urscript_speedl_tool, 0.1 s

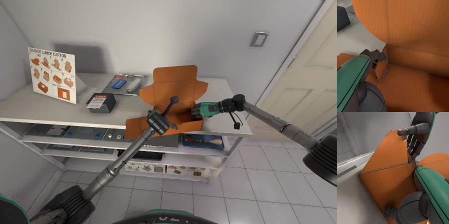R 156 498 469, -38 81 45, -92 -26 -30, 10, tips 13 33 125, 21 57 124, 4 58 125, -12 58 122, -28 61 109. L -15 468 416, 42 83 36, 70 -4 -72, 96, tips 15 30 112, 21 -122 113, 4 -128 112, -12 -124 110, -29 -120 90. Base. Head 3 43. Camera 1427, 0 70 71, 100 0 0

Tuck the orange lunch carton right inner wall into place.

speedl(in_tool([0.011, -0.005, 0.028, 0.10, -0.06, 0.05]), a=5) # right
rq_move(255) # right
set_thumb([0.000, 0.000, 0.000]) # right
set_index([0.000, 0.000, 0.000]) # right
set_middle([0.000, 0.000, 0.000]) # right
set_ring([0.000, 0.000, 0.000]) # right
set_little([0.000, 0.000, 0.000]) # right
speedl(in_tool([0.000, 0.000, 0.000, 0.00, 0.00, 0.00]), a=5) # left
rq_move(0) # left
set_thumb([0.000, 0.000, 0.000]) # left
set_index([0.000, 0.000, 0.000]) # left
set_middle([0.000, 0.000, 0.000]) # left
set_ring([0.000, 0.000, 0.000]) # left
set_little([0.000, 0.000, 0.000]) # left
set_base([0.000, 0.000, 0.00])
set_head([0.00, 0.00])
